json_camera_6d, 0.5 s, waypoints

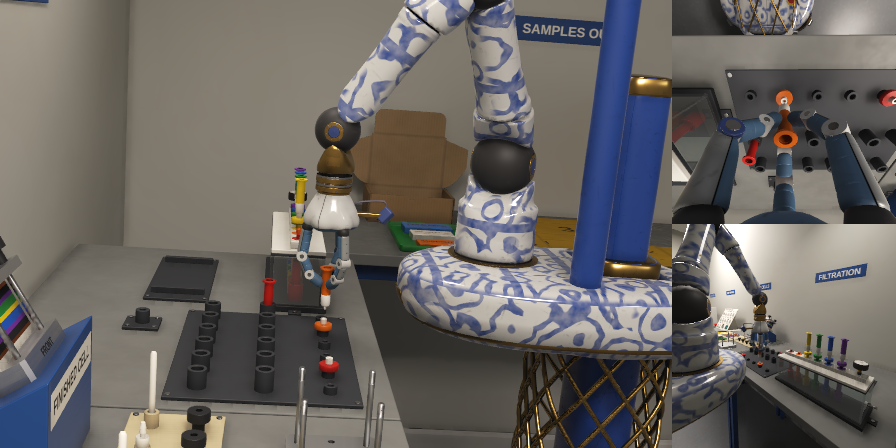R -15 93 1534, -7 97 21, -45 16 -88, 8, tips 0 -11 145, 11 7 145, -11 7 145. Base. Camera 512, 7 -97 -21
{"arm": {"position": [-0.015, 0.093, 1.534], "rotation": [0.890, 0.161, -0.427, -0.450, 0.160, -0.879], "gripper": 0.008, "thumb": [0.000, -0.011, 0.145], "index": [0.011, 0.007, 0.145], "middle": [-0.011, 0.007, 0.145]}, "base": [0.000, 0.000, 0.000]}

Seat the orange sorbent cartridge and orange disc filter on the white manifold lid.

{"arm": {"position": [-0.016, 0.100, 1.536], "rotation": [0.890, 0.161, -0.427, -0.451, 0.159, -0.878], "gripper": 0.043, "thumb": [0.000, 0.021, 0.120], "index": [-0.029, -0.017, 0.102], "middle": [0.029, -0.017, 0.102]}, "base": [0.000, 0.000, 0.000]}
